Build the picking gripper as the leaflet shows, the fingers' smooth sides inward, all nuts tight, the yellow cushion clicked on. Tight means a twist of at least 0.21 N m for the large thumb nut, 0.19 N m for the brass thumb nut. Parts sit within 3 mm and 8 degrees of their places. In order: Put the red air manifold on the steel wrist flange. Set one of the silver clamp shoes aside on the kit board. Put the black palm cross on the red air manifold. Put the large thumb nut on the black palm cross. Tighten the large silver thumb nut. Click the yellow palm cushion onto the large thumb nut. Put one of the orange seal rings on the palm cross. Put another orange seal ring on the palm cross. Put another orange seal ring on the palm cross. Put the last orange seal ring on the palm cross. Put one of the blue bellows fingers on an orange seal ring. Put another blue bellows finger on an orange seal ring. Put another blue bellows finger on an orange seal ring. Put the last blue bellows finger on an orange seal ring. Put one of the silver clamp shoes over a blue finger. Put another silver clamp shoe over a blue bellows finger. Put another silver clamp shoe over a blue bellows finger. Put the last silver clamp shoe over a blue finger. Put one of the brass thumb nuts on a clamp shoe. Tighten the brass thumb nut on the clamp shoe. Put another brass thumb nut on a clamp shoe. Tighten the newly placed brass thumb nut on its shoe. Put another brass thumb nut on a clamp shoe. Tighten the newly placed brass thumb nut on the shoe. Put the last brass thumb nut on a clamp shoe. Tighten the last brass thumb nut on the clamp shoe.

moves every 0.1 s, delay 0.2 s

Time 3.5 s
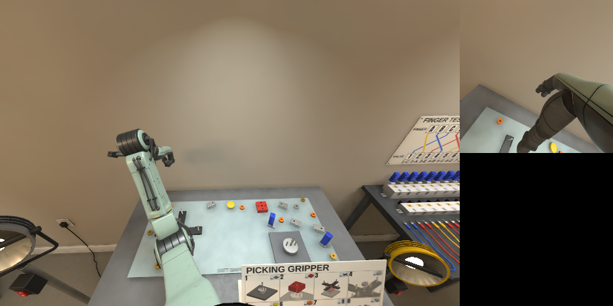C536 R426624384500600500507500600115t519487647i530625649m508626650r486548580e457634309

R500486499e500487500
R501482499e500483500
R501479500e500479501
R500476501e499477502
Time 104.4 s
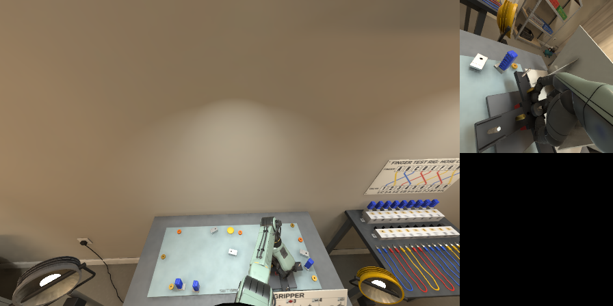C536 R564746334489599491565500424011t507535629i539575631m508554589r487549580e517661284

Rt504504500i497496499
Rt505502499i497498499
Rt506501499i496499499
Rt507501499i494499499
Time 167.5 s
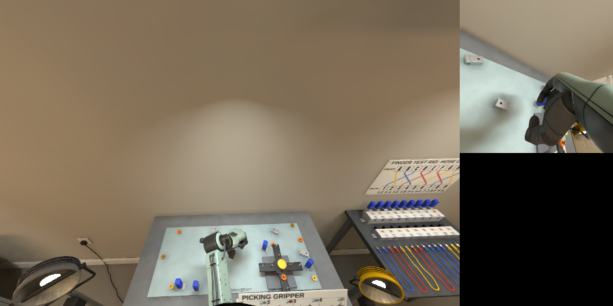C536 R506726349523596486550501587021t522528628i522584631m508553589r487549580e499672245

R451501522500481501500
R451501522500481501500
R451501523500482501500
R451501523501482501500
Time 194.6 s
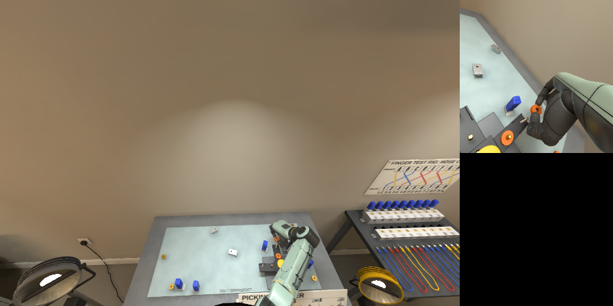C536 R563731362500600500464500593009t522536629i524574631m508554576r486552567e524665270

R497500493500519499500
R497500493500518499500
R497500494500518500500
R497500493500518500500
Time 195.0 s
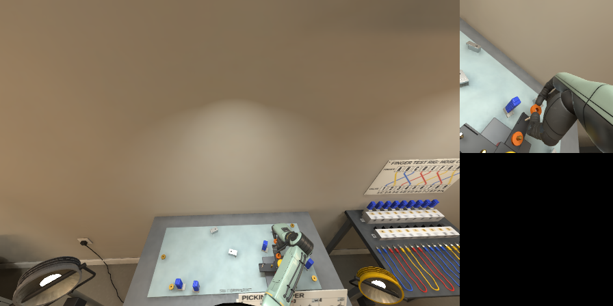C536 R562731359500600500492500600009t522536629i524574631m508554576r486552567e516669262

R498499493500518499500
R497499494500518499500
R497500493500518500500
R497500493500518500500
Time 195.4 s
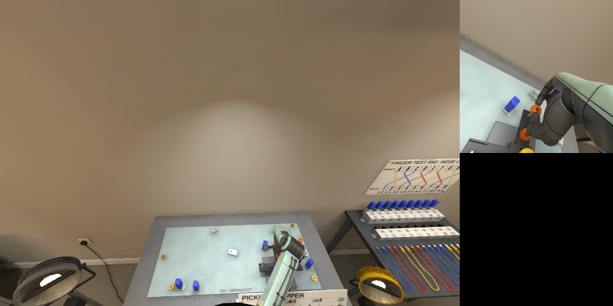C536 R561730356500600500520500598009t522536629i524574631m508554576r486552567e510671255

R498500494500519499500
R497500493500519500500
R497500493500518500500
R497500493500518500500
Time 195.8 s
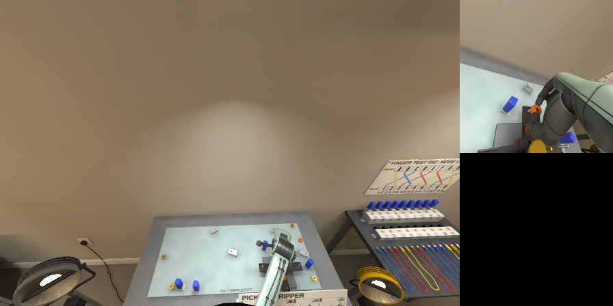C536 R560730353500600500547500588009t522536629i524574631m508554576r486552567e505672250

R497501494500518500500
R498501494499518499500
R498500493499519500500
R497500493500519500500
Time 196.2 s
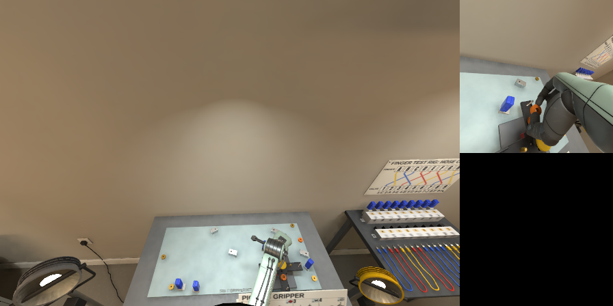C536 R559731350500600500570500572009t522536629i524574631m508554576r486552567e503672248

R497500494500518500500
R497500494500518500500
R497501494499518500500
R498501493499518500500
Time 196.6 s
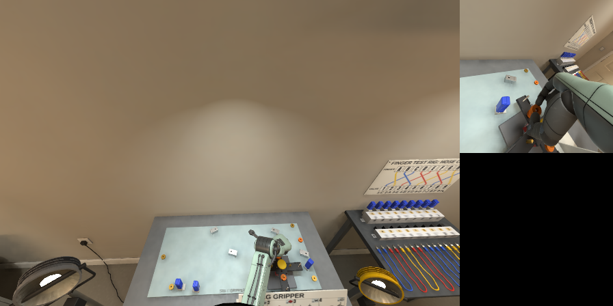C536 R558731347500600500587500549009t522536629i524574631m508554576r486552567e502672248

R498501493499518500500
R497501494500518500500
R497501494500519500500
R498501493499519500500
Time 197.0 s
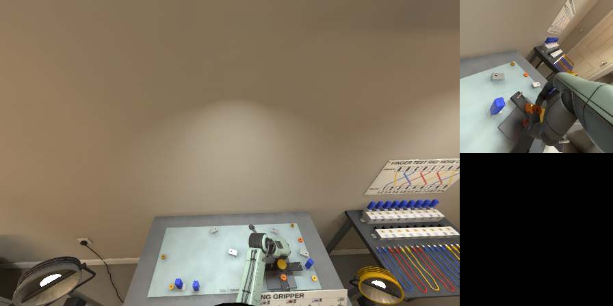C536 R557731344500600500597500523009t522536629i524574631m508554576r486552567e503672250

R498501494499518500500
R497501494499518500500
R497501493499518501500
R498502493499518501500
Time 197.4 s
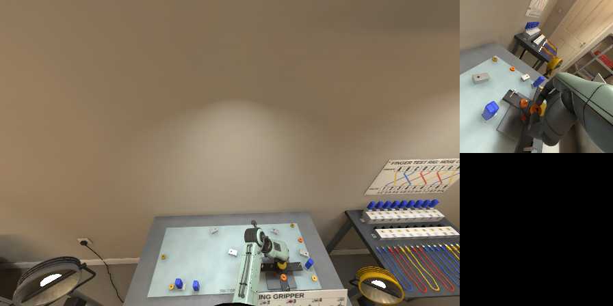C536 R556731341500600500600500495009t522536629i524574631m508554576r486552567e503671255

R498502493500518500500
R498502494500518500500
R497503494499518500500
R497504494499518500500
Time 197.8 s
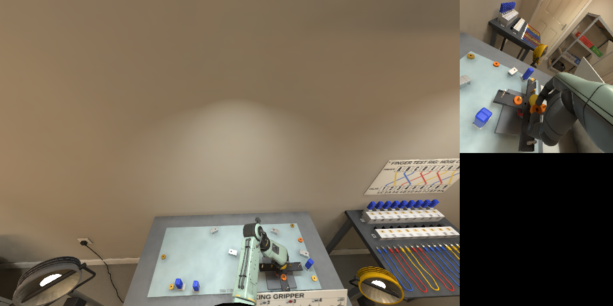C536 R554732338500600501594500467009t522536629i524574631m508554576r486552567e504670260

R497505494499518501500
R498507494500517501500
R499509495500514500500
R499512496499509500500
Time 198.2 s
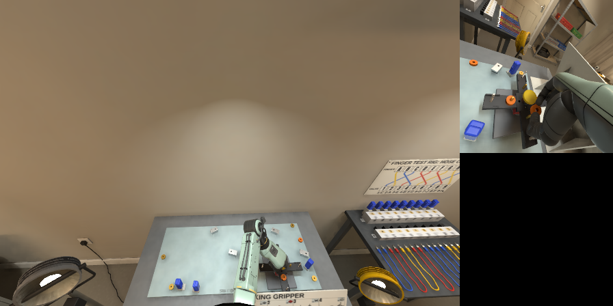C536 R553734335500600500582500442009t522536629i524574631m508554576r486552567e506669266

R499513498499505500500
R500509499
R500503500
hold
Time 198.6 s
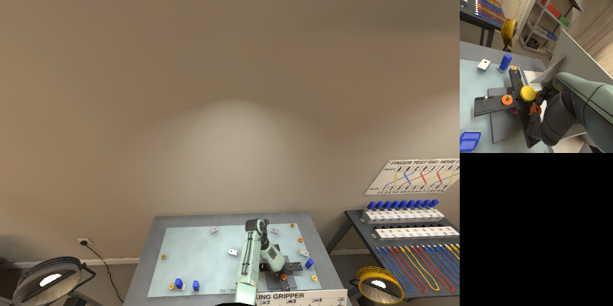C536 R553739333500600500572500430009t522536629i524574631m508554576r486552567e507668269

hold
hold
R500500500502500501500
R500499501504500502500
R500500501504500502500
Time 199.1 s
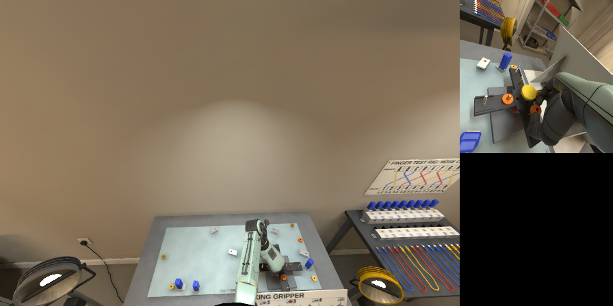C536 R553740333500600500572500430009t522536629i524574631m508554576r486552567e507668270

R500503500
R500505500
R500505500
R500505500
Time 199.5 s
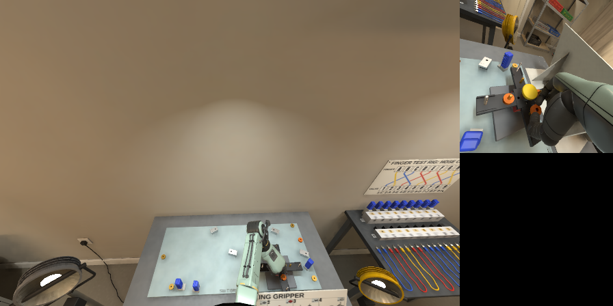C536 R553741334498600504571505430009t522536629i524574631m508554576r486552567e507669268

R500505500
R500504500
R500504500
R500505500
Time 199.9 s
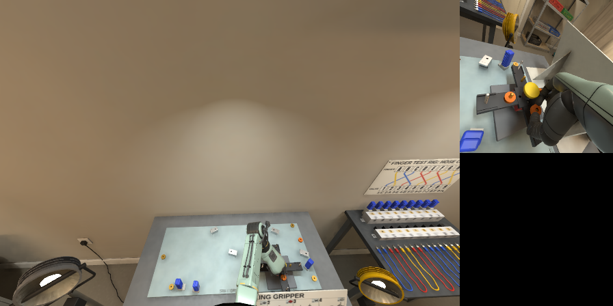C536 R553743334498600504572504430009t522536629i524574631m508554576r486552567e507668268

R500505500
R500505500
R500505500
R499505500
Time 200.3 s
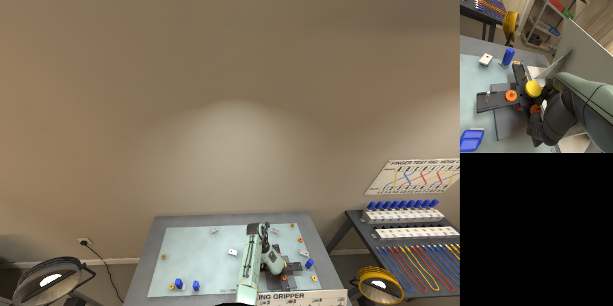C536 R553745334498600504572504430009t522536629i524574631m508554576r486552567e507668268

R499505500
R500503500
hold
hold
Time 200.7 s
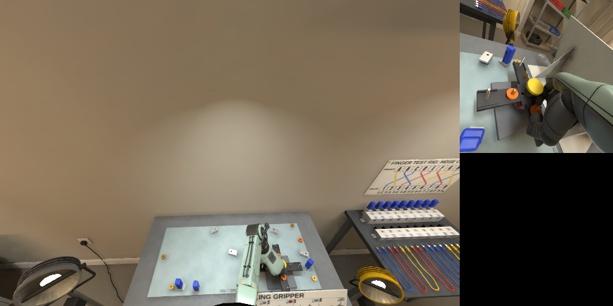C536 R553747334498600504571504430009t522536629i524574631m508554576r486552567e507668269

Rt500502500i500497499
R500500500t499500500i500499500
Rt500499500i500501500
R500499500
Rt500499500i500501500
R500498500t500498500i500501500
R500492500t500494500i499506499m500500501r500500501
R501484500t500493499i499509499m500499506r500498505
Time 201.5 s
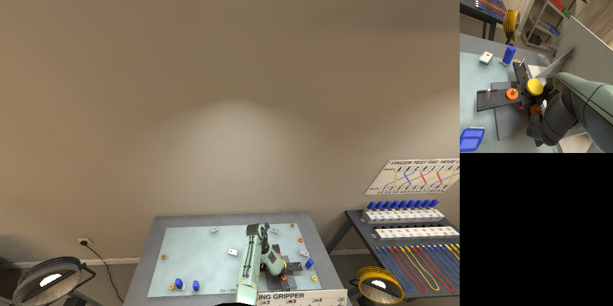C536 R553747334498600504572504430011t522534629i524575631m508554576r486552567e507668269

R503474502500499500500t500496500m500500507r500499506
R506465504500498500500m500500507r501499506
R512460509500496500500t500501500m500500506r501499506
R519459514499494500500m500499505r500498505
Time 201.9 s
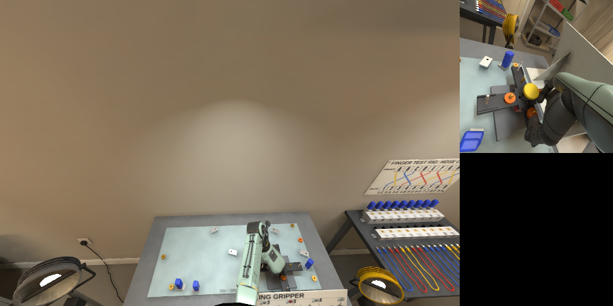C536 R553740334498600504572505431022t522528628i523583630m508554581r486551571e507669267

R527463520499491500500m500499504r500498504
R533471525499488499500r500499503
R537480528499487499500
R539486530499486499500m500500501
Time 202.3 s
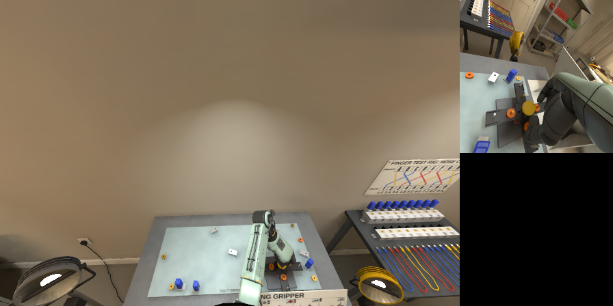C536 R561722340497600504578505438021t522528629i523584630m508553588r486549578e510667272

R541491530499486499500
R541495530500486498500
R541498531500485498500
R541499531500485499500
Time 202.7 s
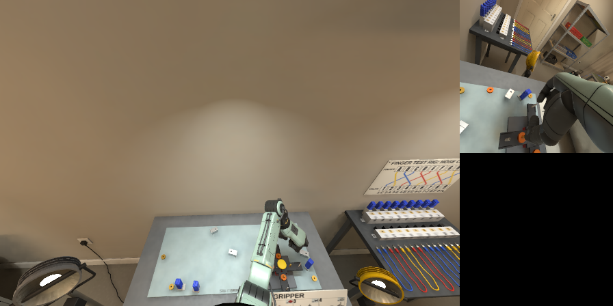C536 R578716352497600501589503455021t522529628i523584630m508553589r487548580e517662282

R541502531501486499500
R540505530501486498500
R535509526501487498500
R528512522501490498500
